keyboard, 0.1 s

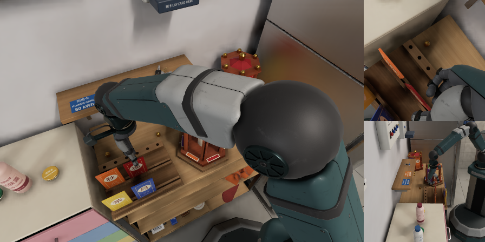R -151 565 275, 34 80 -50, -45 60 66, 16, tips 16 41 124, 23 71 98, 5 73 104. Base. Camera 730, -1 80 60, 100 1 0

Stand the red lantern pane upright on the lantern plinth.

> f7 x1
